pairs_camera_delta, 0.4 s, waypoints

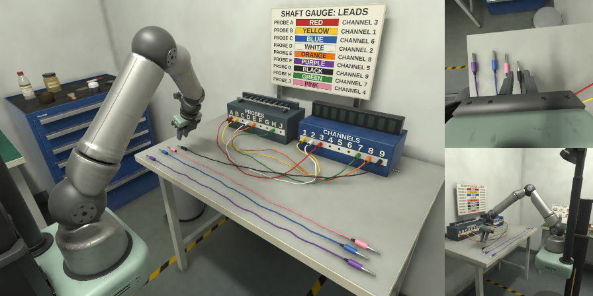R -165 -52 1154, -29 62 73, 70 -39 60, 22. Base. Camera 557, -7 -88 -47

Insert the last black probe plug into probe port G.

position x=+5 y=+47 z=+24 rotation rx=-0.1 ry=-1.9 rz=-1.0 | base forward=+0 left=+0 turn_left=+0.0
